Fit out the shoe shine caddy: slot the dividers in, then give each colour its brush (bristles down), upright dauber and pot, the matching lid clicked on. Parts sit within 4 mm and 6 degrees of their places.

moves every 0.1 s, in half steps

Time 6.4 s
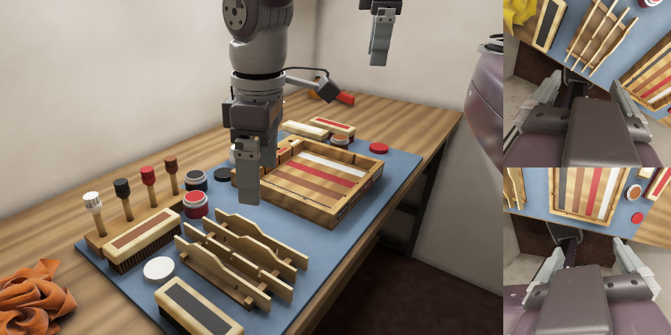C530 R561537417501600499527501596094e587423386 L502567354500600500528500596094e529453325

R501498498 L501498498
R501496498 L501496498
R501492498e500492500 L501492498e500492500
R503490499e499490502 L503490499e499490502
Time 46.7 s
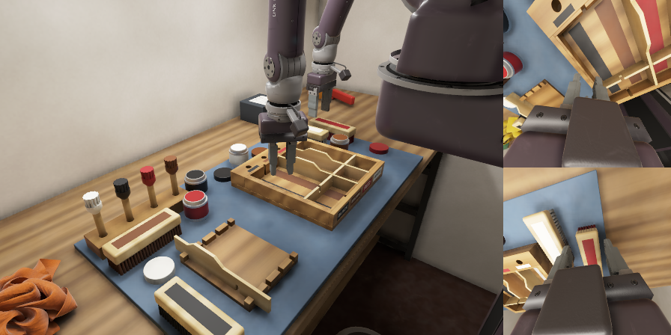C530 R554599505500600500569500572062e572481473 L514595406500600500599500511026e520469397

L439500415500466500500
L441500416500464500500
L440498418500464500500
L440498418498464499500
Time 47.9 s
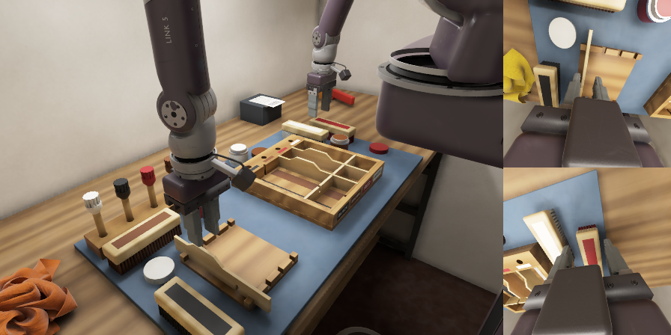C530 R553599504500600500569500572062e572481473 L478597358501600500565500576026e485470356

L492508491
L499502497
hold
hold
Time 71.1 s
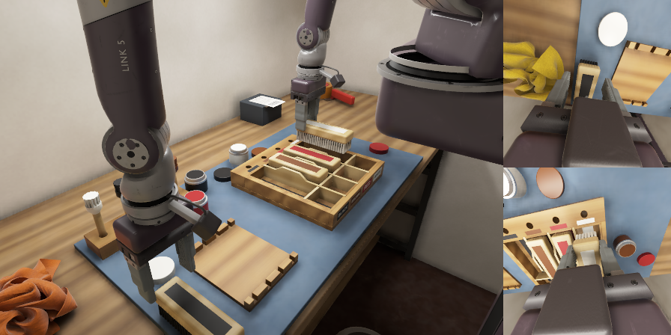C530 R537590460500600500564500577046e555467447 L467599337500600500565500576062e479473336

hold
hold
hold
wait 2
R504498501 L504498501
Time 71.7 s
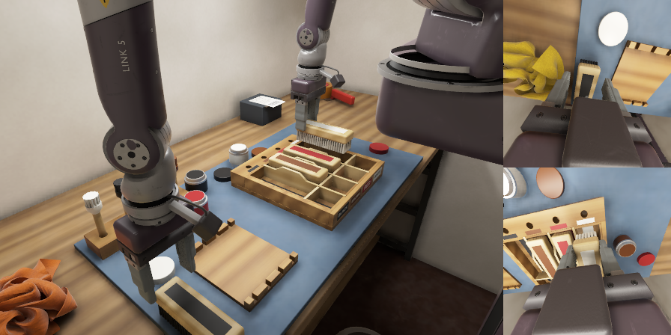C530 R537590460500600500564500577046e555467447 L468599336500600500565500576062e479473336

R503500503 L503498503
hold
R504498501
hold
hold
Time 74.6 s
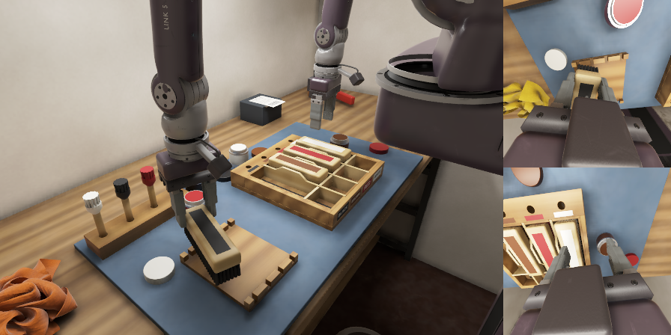C530 R548591465500600500558500582071e564466454 L474594368500600500587500549045e489468363

R598488540501496498500 L533488599502494501500
R599490538501506498500 L538490596503486499500
R592496534501514498500 L544488592501482498500
R579504530501518498500 L551488588501480498500
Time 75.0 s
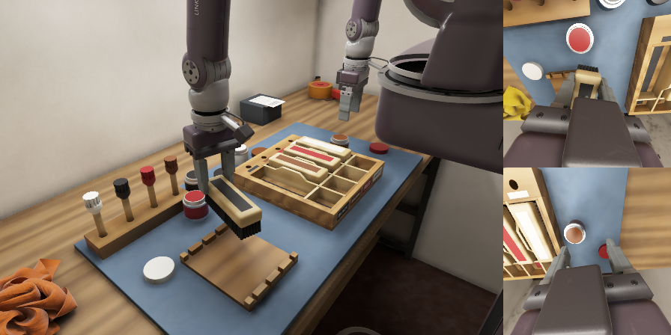C530 R569589474499600500557500582071e579463463 L481591389500600500584500554045e498467378

R549516518501514498500 L556488585502480501500
R519522506 L560488582502482501500
R504514501 L560488582503482499500
R500502500500500500500 L561490578501480498500
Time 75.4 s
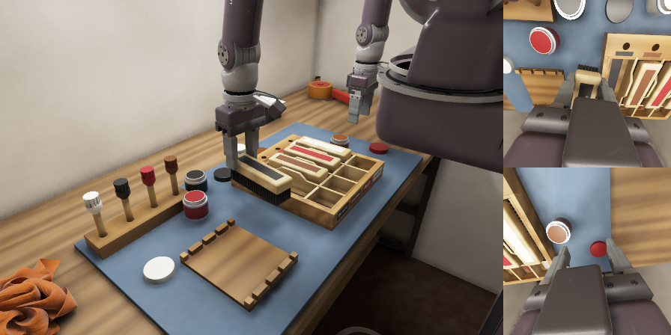C530 R577593477500600500563500577071e583466466 L496589410499600500574501568045e510466390

L558492573501480498500
R501498496 L551498563501482498500
L533508540503488499500
L515514518503494499500
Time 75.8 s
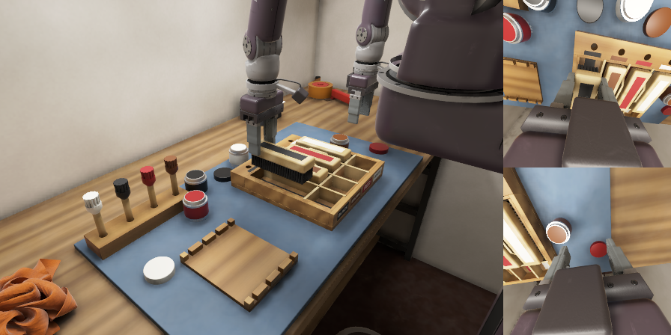C530 R578593478500600500563500577071e583466466 L506589424500600500564501576045e519468397

L505510504
hold
hold
hold
hold
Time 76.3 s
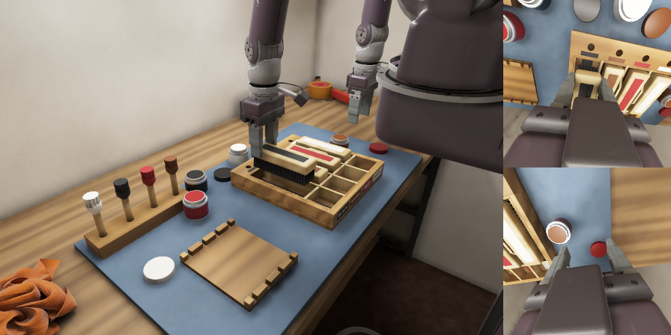C530 R577593477500600500563500577071e583466466 L507590425500600500564500577045e519470398

hold
hold
R497498495 L497498495
hold
L499498496
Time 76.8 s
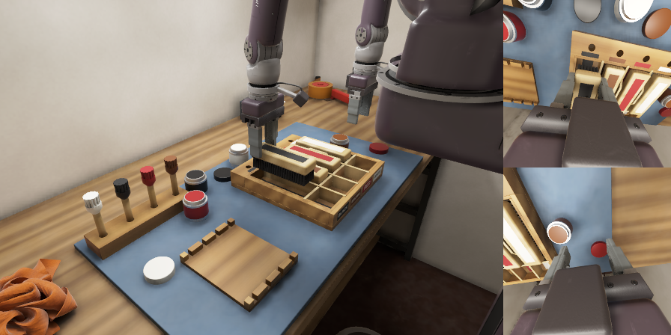C530 R577593477500600500563500577071e582466466 L506590424500600500564500577045e519470398

hold
hold
L501506498
L503518499
L501532498
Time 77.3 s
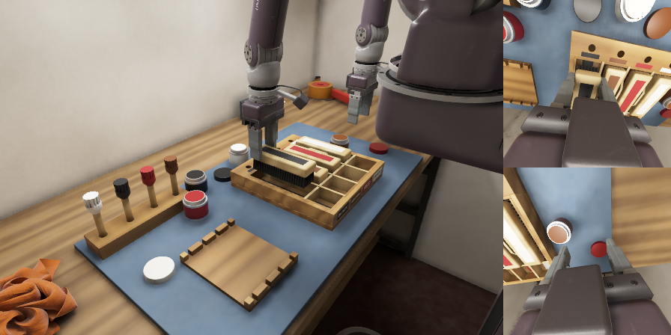C530 R577593477500600500563500577071e582466466 L506593424500600500564500577045e518471398

L501542498
L501544498
L501540498
L501528498
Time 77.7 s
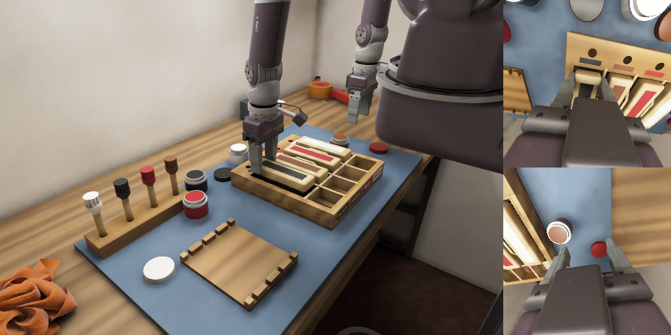C530 R577593477500600500563500577071e582466466 L506601424500600500564500577045e517480401

L501514496
hold
L501502496500500500510
L501502496500500500508
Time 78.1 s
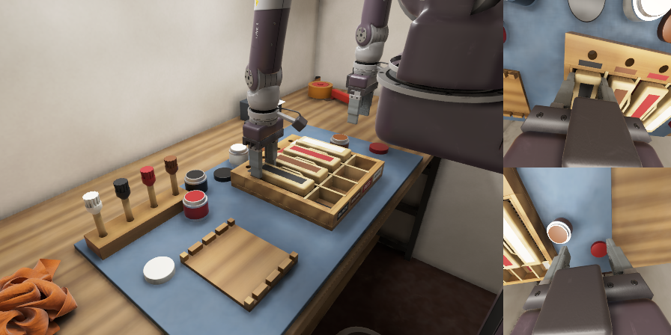C530 R577593477500600500563500577071e582466466 L506604424500600500564500577052e517482401

hold
hold
L499496497
L499482497
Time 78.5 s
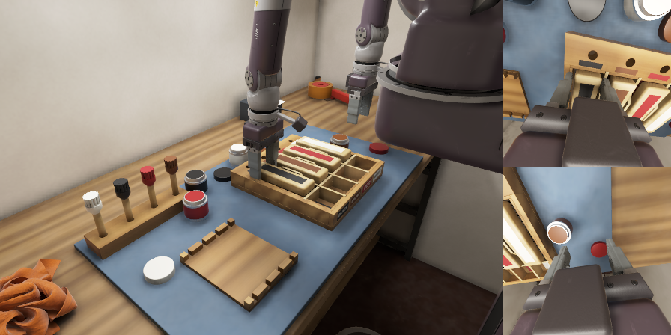C530 R577593477500600500563500577071e582466466 L506605424500600500564500577053e517482401

L499466497
L497448495
L490436491
L459444470
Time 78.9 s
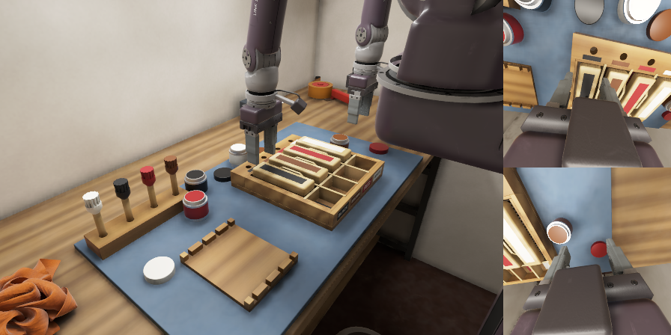C530 R577593477500600500563500577071e582466466 L504592423500600501564500577053e517473398

L428456449498498499490
L412466440
L406470438
L406472438
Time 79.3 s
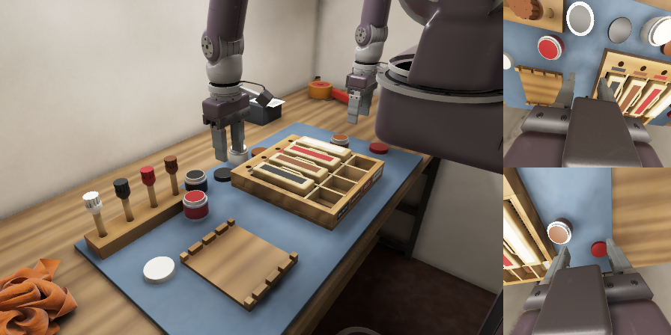C530 R577593477500600500563500577071e582466466 L487586412501600500563499577043e506466388

L408472439
L408472439
L408472439
L409474437
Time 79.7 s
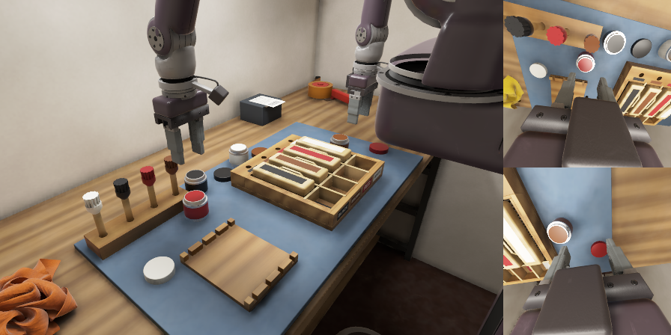C530 R577593477500600500563500577071e582466466 L465579398501600500563499577043e496464376

L407476436
L406480438
L406484438
L405486436
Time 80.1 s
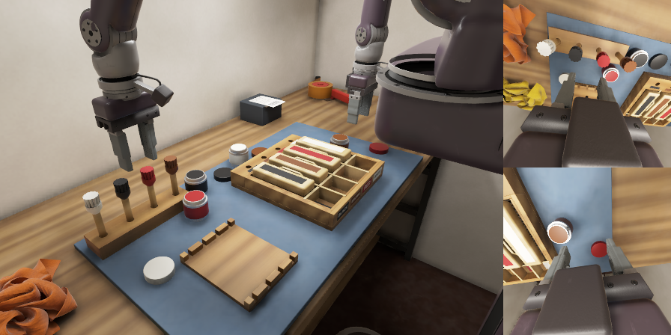C530 R577593477500600500563500577071e582466466 L444575385501600500563499577043e487466366

L407490436
L415502443
L429514452
L459524472
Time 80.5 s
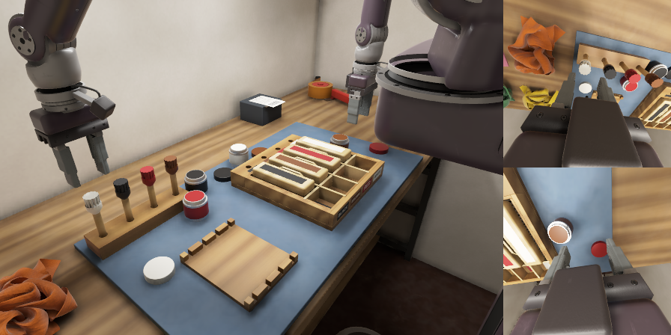C530 R577593477500600500563500577071e582466466 L427577374501600500563499577043e478475358

L489528490
L501518498
hold
R503498499
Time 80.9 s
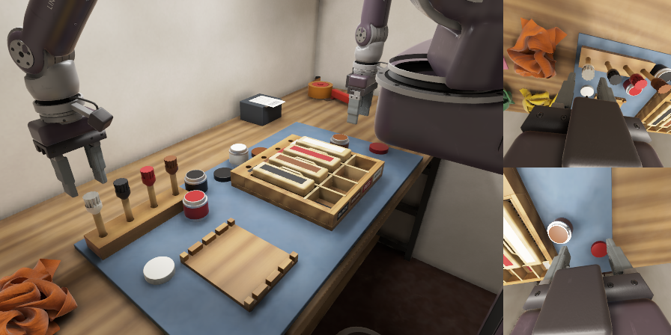C530 R577593477500600500563500577071e582466466 L426580374500600500563500577043e477479357

hold
hold
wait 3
L504498499
hold
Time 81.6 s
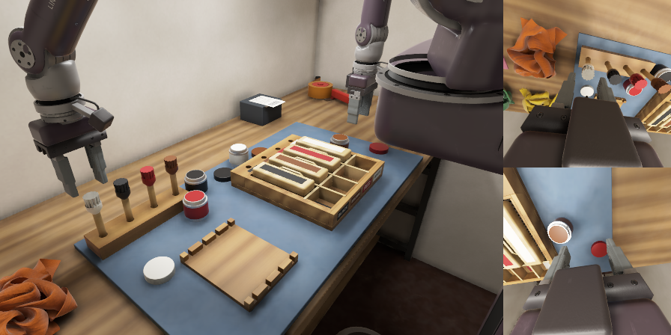C530 R577593477500600500563500577071e582466466 L426580374500600500563500577043e477478357

L502498501
hold
hold
L500508500
L499520502500502500500
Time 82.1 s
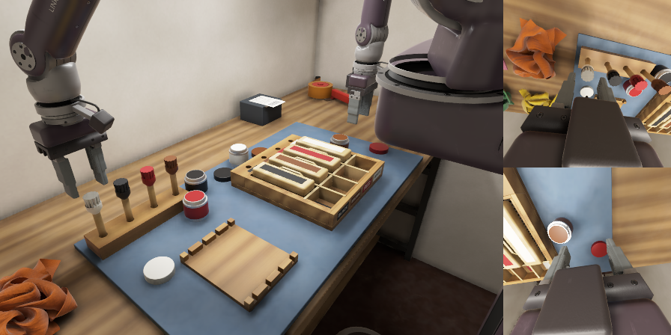C530 R577593477500600500563500577071e582466466 L426582374500600500563500577043e477479357

L501538503
L502550501
L502542501
L503526499
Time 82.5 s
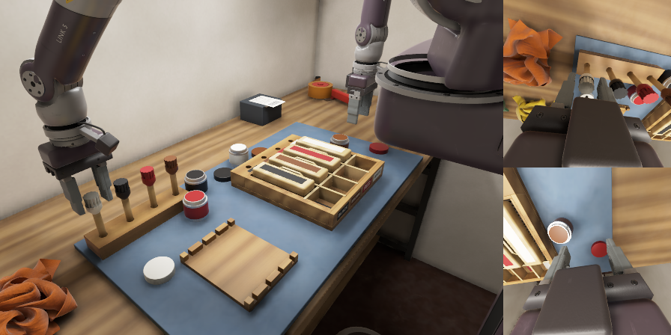C530 R577593477500600500563500577071e582466466 L426591375501600500564500577043e476487358

L503512499
hold
hold
L501498498502500501460
L501498498500500500460
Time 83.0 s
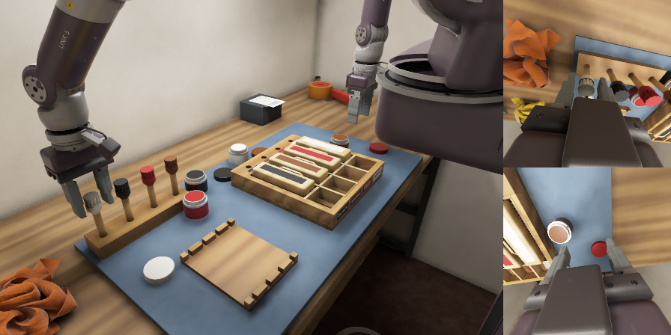C530 R577593477500600500563500577071e582466466 L426592375500600500564500577042e475489358

L503498499500500500460
L503498499499500502490
L503494499499500502490
L502482501500500500490
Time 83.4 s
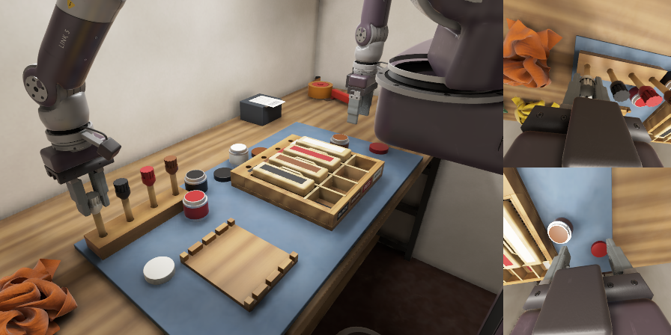C530 R577593477500600500563500577071e582466466 L426592375500600500564500577027e475488358

L503468499
L503452499
L505440497
L525432493
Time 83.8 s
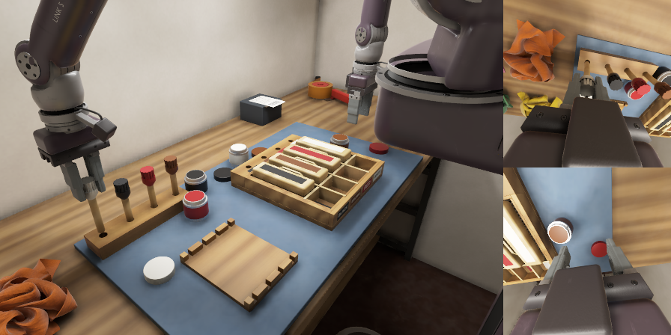C530 R577593477500600500563500577071e582466466 L426583375500600500564500577027e477480358

L550432487
L579450483
L602474485
L611484502
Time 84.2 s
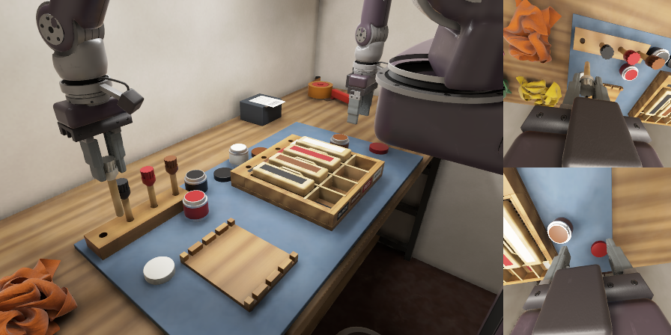C530 R577593477500600500563500577071e582466466 L442572372499600500564501577027e485462356

L608486524
L597488550
L587490570
L578494584
